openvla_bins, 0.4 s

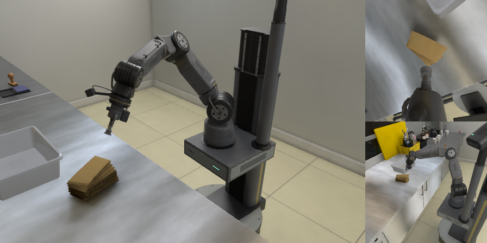R -236 39 957, -36 93 9, -36 -23 91, 40. Base. Camera 630, 0 -89 -45

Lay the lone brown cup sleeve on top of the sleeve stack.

done
